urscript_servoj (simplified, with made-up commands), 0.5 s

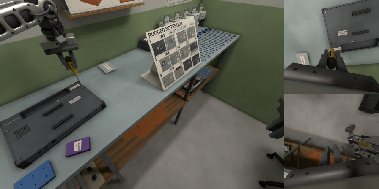R joints 79 103 -81 130 -89 87 -44, 270 -399 977, 0 0 -100, -95 31 0, 13. L joints 93 37 -87 61 -90 96 -132, 568 290 1021, 0 0 -100, -42 91 0, 24. Torso joints 432. Base. Camera 120 -2 1305, 69 -2 -72, -3 -100 0
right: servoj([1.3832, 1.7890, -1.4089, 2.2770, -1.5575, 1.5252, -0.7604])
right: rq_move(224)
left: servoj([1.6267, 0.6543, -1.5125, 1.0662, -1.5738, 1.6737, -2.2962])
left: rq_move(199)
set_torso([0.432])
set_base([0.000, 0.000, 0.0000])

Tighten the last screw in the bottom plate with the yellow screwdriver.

left: servoj([1.6195, 0.6448, -1.4987, 1.0526, -1.5842, 1.6776, -1.2138])
left: rq_move(255)
set_base([0.000, 0.000, 0.0001])
